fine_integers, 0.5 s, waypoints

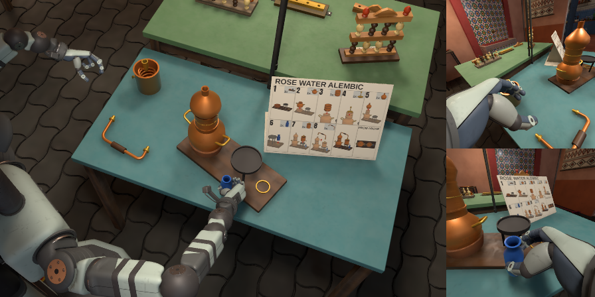R 594 -228 115, 20 73 -66, 96 -26 0, 32, tips 12 16 104, 20 61 105, 5 60 105, -9 36 47. L 491 351 237, 0 -65 -76, -100 -1 1, 45, tips 12 -11 105, 20 -68 106, 5 -68 105, -8 -34 55. Base. Camera 120 -707 1427, 36 38 -85, 74 -67 1
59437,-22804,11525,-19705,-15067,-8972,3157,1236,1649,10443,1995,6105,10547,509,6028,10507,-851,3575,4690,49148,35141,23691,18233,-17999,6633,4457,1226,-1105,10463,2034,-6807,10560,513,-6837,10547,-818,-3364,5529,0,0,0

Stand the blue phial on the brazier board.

67433,-29950,10357,-19385,-15360,-8813,1696,1343,3283,10063,1890,5375,10374,453,5312,10234,-849,3579,4682,49165,35144,23670,18232,-17998,6630,4498,1239,-1075,10464,2032,-6828,10561,509,-6848,10545,-816,-3364,5539,23,-11,0
